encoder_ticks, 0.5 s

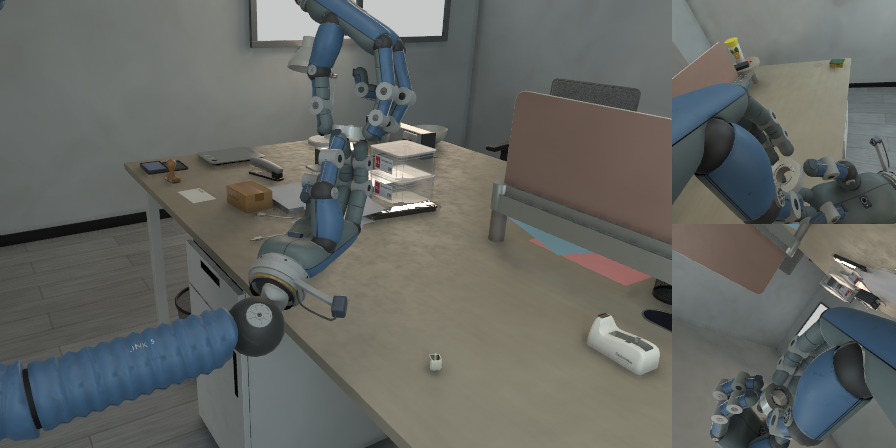R joints 53 -15 136 46 154 44 -117, 773 348 383, 6 40 91, 17 90 -41, 37, tips 27 43 198, 42 106 200, 11 106 200, -18 64 107. L joints 137 -13 -50 80 -99 73 119, 778 366 424, -4 -25 -97, -98 20 -1, 57, tips 26 -34 198, 42 -116 200, 11 -116 199, -18 -65 106. Torso joints 180. Camera 968 -557 625, -21 91 -37, 97 23 2
2654,1878,3600,2571,3801,2545,718,37,27,43,198,42,106,200,11,106,200,-18,64,107,3612,1896,1476,2955,918,2873,3396,57,26,-34,198,42,-116,200,11,-116,199,-18,-65,106,180

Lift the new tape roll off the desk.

2653,1880,3599,2574,3801,2543,719,37,26,43,198,42,106,200,11,106,200,-19,64,106,3612,1897,1475,2953,916,2876,3398,45,26,-39,198,42,-109,200,11,-109,199,-18,-65,106,180
